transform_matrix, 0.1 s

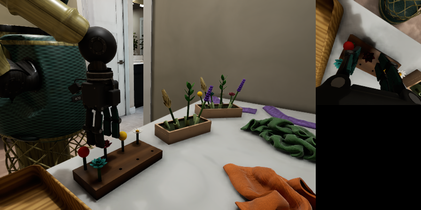R 606 -257 104, 0 0 -100, -2 100 0, 51. Camera 945 -607 334, -43 85 -29, 89 46 2
matrix: -1.000 -0.025 -0.001 0.606 -0.025 1.000 -0.002 -0.257 0.001 -0.002 -1.000 0.104; gripper: 0.051

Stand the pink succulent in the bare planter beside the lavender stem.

matrix: -1.000 -0.025 0.000 0.606 -0.025 1.000 -0.001 -0.258 0.000 -0.001 -1.000 0.084
